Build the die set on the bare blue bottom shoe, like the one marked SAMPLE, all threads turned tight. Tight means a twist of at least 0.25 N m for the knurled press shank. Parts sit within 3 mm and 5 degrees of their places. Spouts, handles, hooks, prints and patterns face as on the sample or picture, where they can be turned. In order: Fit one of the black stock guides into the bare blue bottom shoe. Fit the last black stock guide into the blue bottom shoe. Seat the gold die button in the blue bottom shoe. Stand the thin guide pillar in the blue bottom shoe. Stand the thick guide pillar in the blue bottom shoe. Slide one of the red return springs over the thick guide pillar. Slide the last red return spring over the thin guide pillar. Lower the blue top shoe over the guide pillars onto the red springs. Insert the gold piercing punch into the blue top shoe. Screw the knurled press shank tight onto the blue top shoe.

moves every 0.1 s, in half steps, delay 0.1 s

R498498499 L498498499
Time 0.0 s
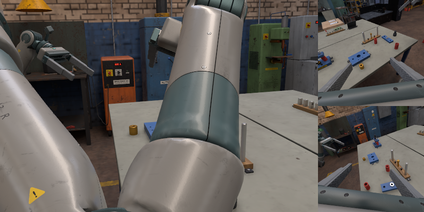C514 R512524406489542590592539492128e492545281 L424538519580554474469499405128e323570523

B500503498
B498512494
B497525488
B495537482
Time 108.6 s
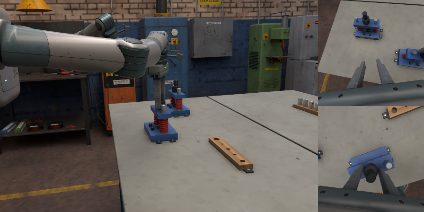C514 R499573526500600500482500402052e478516444 L464547583537591521549500413037e381509626

R497498496502366501500
R499498497502368501500
R498498499502368501500
R498498499500368500500
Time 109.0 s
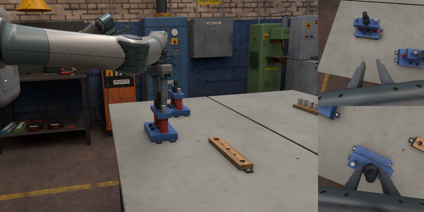C514 R499573526500600500557500418052e478514444 L464547584537591521549500413037e381509626

R496498498501366498500
R496496498501366498500
R497498496502366501500
R499498497500368500500
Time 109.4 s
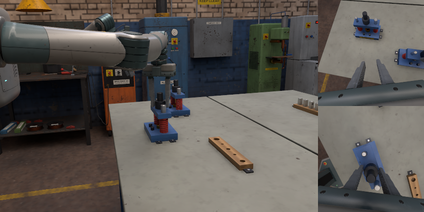C514 R499573526500600500598500481052e479511444 L464547584537591521549500413037e381509626

R499498497500368500500
R499496497500368500500e497498505
R497496496500366500500
R497498496500366500500
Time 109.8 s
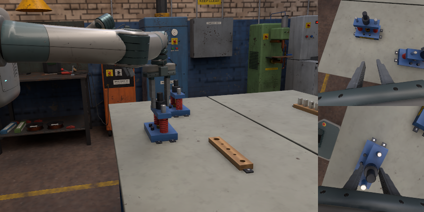C514 R499573526500600500583500556052e479509443 L464547583537591521549500413037e381509626

R497498496500366500500
R499498497500368500500
R499498497500394500500
R496498498500436500500
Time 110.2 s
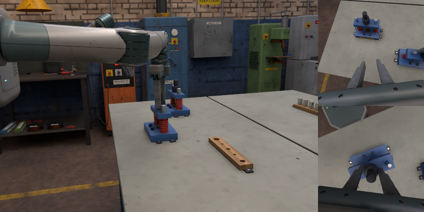C514 R499573526500600500519500598052e479508443 L464547583537591521549500413037e381509626

hold
hold
hold
R499498497500500500460
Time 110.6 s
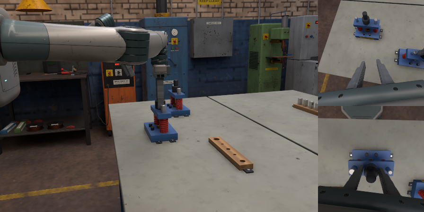C514 R499573526500600500491500600052e479508443 L464547583537591521549500413037e381509626

R499498497500500500460
R499498497500500500460
R499498497500500500490
R499498497500500500490
R499498497500528500490
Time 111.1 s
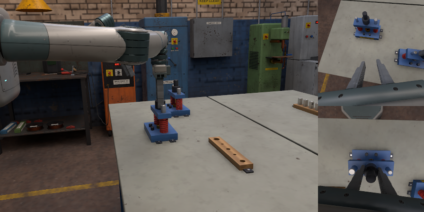C514 R499573526500600500491500600042e479508443 L464547583537591521549500413037e381509626

R499498497500570500500
R499498497500608500500
R499498497500626500500
R499498497500632500500
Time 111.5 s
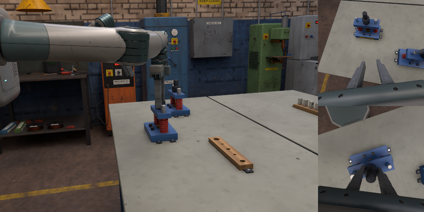C514 R499573526500600500531500595042e479508443 L464547583537591521549500413037e381509626

R499498497500632500500e496514505
R499498497500632500500
R499498497500632500500
R497498496500634500500
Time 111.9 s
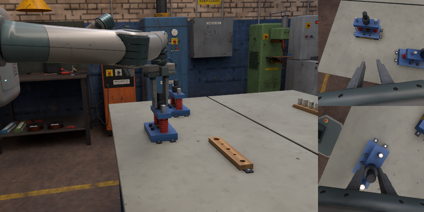C514 R499573526500600500589500546042e479510444 L464547583537591521549500413037e381509626

R497498496500634500500
R497498496500634500500
R497498496500632500500
R497498496500632500500e495518506
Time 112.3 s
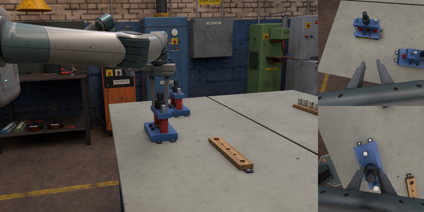C514 R499573526500600500595500470042e479511443 L464547584537591521549500413037e381509626

R497498496500632500500
R497498496500634500500
R497498496500634500500
R497498496500634500500
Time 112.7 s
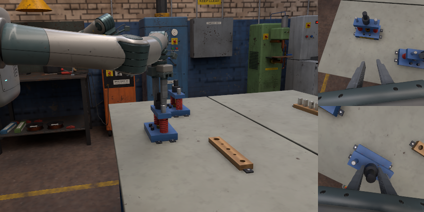C514 R499573526500600500547500412042e478514444 L464547583537591521549500413037e381509626

R497498496500632500500
R497498496500632500500
R497498496500634500500e493520510
R497498496500634500500
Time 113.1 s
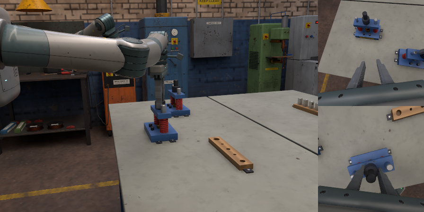C514 R499573526500600500471500404042e478516444 L464547583537591521549500413037e381509626

R497498496500634500500
R497498496500632500500
R499498497500632500500
R499498497500606500500
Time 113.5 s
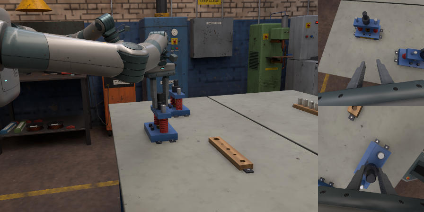C514 R499573526500600500412500452042e477519445 L464547584537591521549500413037e381509626

R499498497500564500500
hold
hold
R499498497500502500500
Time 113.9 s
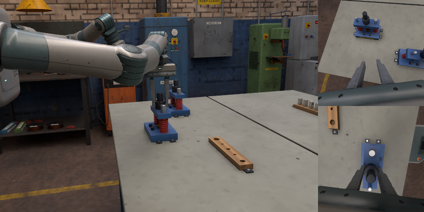C514 R499573526500600500401500488042e476521445 L464547583537591521549500413037e381509626

hold
hold
R499498497500500500510
hold
hold
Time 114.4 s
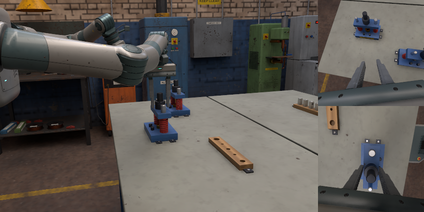C514 R499573526500600500401500489052e476521445 L464547583537591521549500413037e381509626

hold
R496496498500490500500
R496496498500452500500
R497498496500410500500
R497498496500380500500
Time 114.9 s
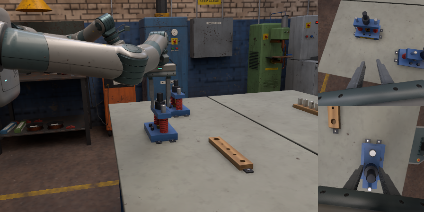C514 R499573526500600500402500481052e476521445 L464547583537591521549500413037e381509626

R497498496502370501500
R499496497502366501500e502488501
R499498497500366500500
R499498497500366500500
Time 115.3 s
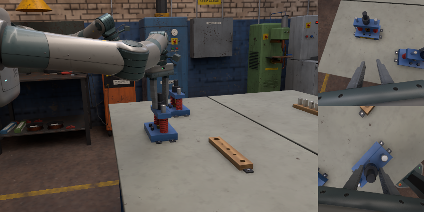C514 R499573526500600500439500421052e477518444 L464547583537591521549500413037e381509626

R496498498500366500500
R497498496502366501500
R499498497502366501500
R499498497502366501500
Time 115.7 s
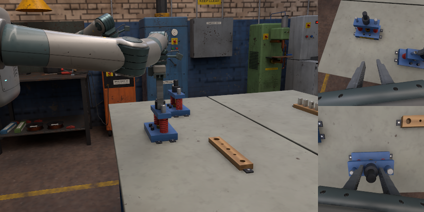C514 R499573526500600499513499401052e478515444 L464547584537591521549500413037e381509626

R499498497501366498500
R497498496501366498500
R497496496500366500500
R496496498500366500500
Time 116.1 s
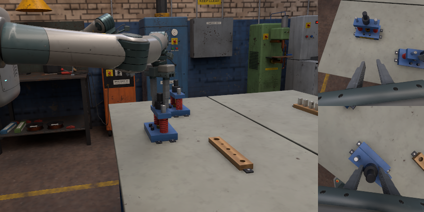C514 R499574526500600500580500439052e478512444 L464547583537591521549500413037e381509626

R496496498500366500500
R498498499502366501500
R499498497502366501500e499498502
R499498497500366500500
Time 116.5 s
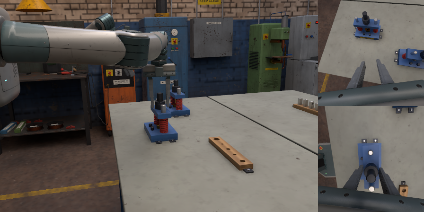C514 R499573526500600500599500514052e479510443 L464547583537591521549500413037e381509626

R497498496500366500500
R497498496500366500500
R499498497500366500500
R499498497500366500500
